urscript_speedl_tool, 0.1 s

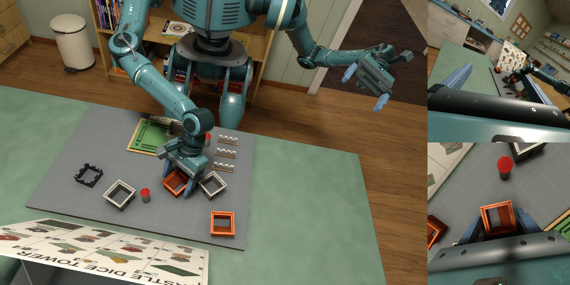R -33 681 403, -23 94 -26, -75 0 66, 74. L 462 463 590, -59 7 -81, -77 -36 53, 110. Base. Camera 1520, 8 77 63, 99 -10 0

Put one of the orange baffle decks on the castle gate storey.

speedl(in_tool([0.000, 0.000, 0.000, 0.00, 0.00, 0.00]), a=5) # right
rq_move(129) # right
speedl(in_tool([0.000, 0.000, 0.000, 0.00, 0.00, 0.00]), a=5) # left
rq_move(0) # left
set_base([0.000, 0.000, 0.00])
